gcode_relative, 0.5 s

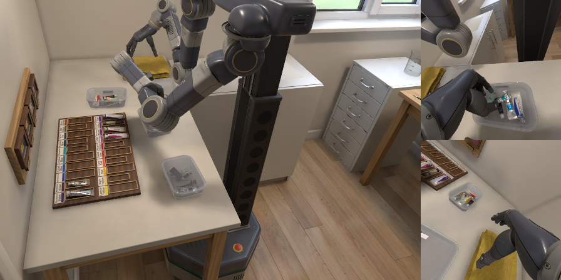R 252 -462 152, 0 1 -100, 100 0 0, 96, tips 15 -12 123, 21 106 124, 4 106 125, -13 107 122, -28 104 102. L 257 -131 73, -5 22 -98, 85 53 8, 11, tips 15 -28 124, 15 -65 125, 6 -43 75, -10 -40 67, -21 -39 60. Base. Camera 451 947 804, -30 -72 -63, -95 31 9

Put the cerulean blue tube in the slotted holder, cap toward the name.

T2 G91 G1 X-0.1 Y1.4 Z-40.8 A0.0 B0.0 C0.6 S10.8
